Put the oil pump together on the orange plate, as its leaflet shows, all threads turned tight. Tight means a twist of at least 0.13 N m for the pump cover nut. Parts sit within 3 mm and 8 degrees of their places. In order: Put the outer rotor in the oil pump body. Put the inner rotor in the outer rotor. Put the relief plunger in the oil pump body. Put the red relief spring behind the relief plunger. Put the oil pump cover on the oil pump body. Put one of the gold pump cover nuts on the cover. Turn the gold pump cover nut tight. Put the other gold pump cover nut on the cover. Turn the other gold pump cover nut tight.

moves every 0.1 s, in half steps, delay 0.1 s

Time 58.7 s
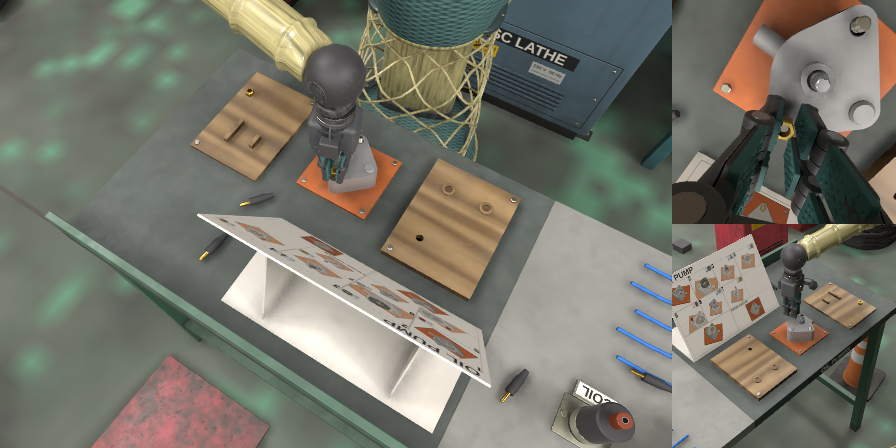C563 R501684376500600501591500459013e417610460

R500500500501606502500
R500500500499606503500
R500500500499608503500
R500500500500608500500
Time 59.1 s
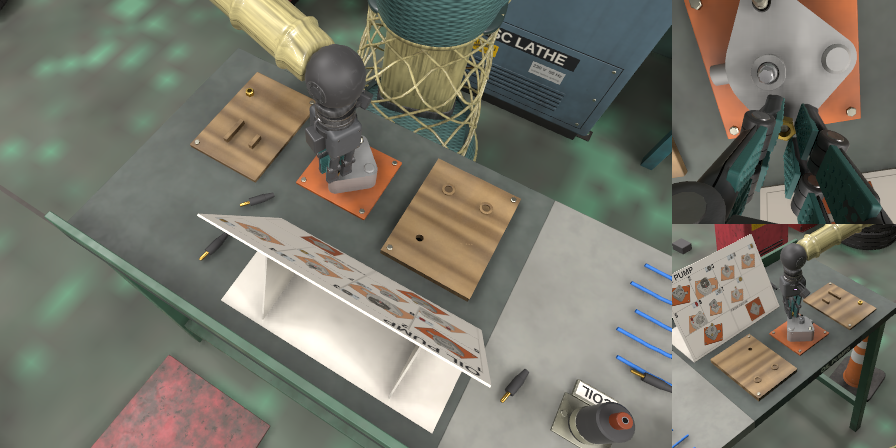C563 R501684376500600501535501406013e419605461

R500500500500608500500
R500500500499606503500
R500500500499606503500
R500500500498606501500e512474504
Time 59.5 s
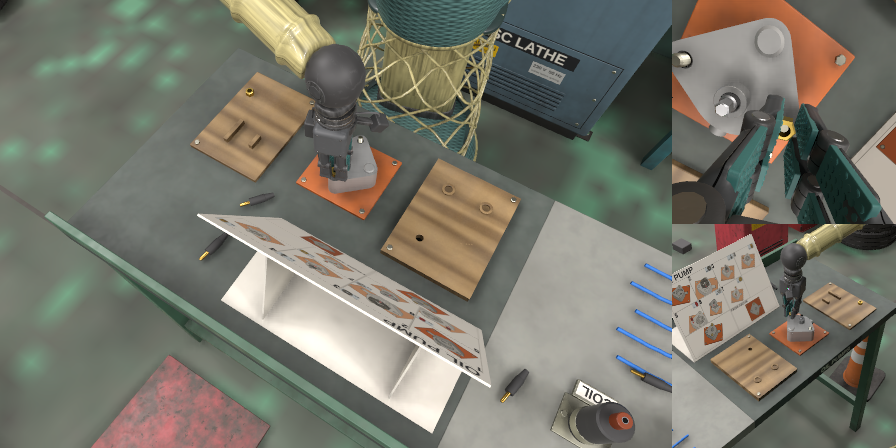C563 R501684376500600501457501410013e422598462

R500500500500606500500
R500500500500608500500
R500500500501608502500
R500500500499606503500
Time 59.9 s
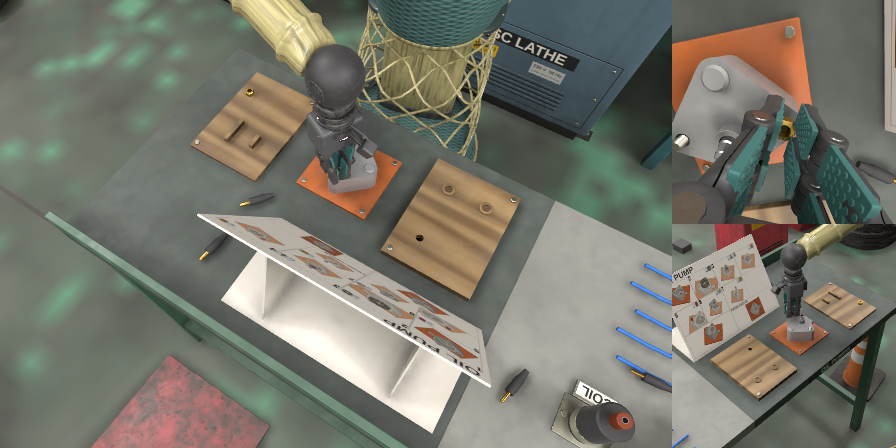C563 R501684376500600501406501467013e426591462

R500500500499608503500
R500500500498608501500
R500500500500610500500
R500500500501610502500
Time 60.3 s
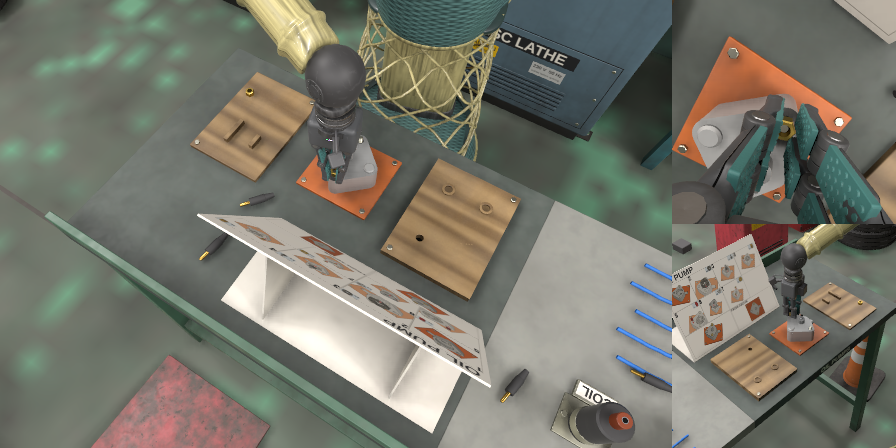C563 R501685376500600500410500544013e432583463

R500500500501612502500
R500500500501612502500
R500500500499614503500
R500500500499618503500
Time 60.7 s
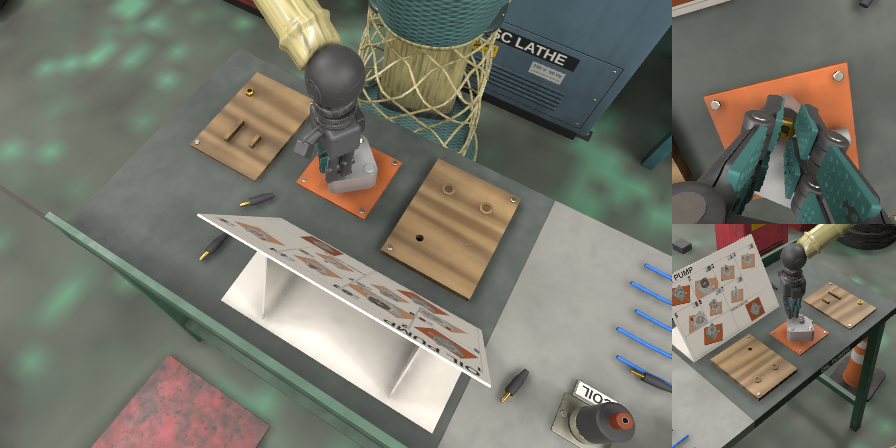C563 R501685376500600501472499596013e441572464

R500500500501618502500
R500500500501604502500
R500500500501560502500
hold
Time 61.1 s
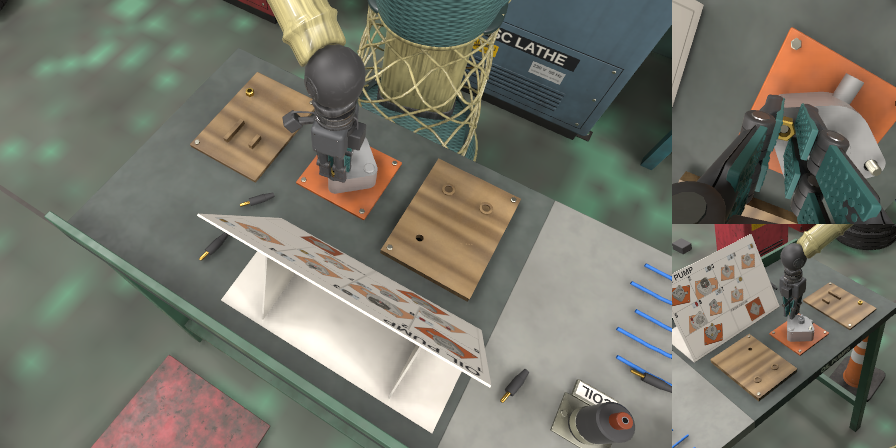C563 R501685376500600501549499587013e451564465

R500500500500502500500
hold
R500500500500500500510
R500500500500500500508
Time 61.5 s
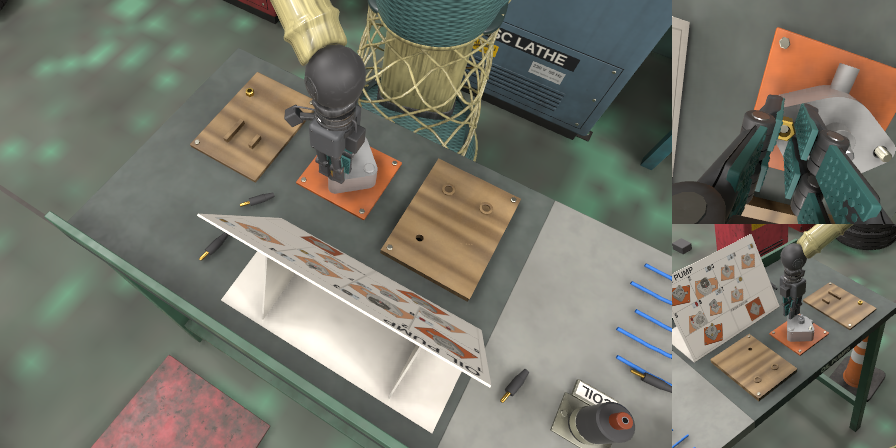C563 R501685376500600501551499586013e452563465

hold
hold
R503494501500496500500
R500484500500484500500
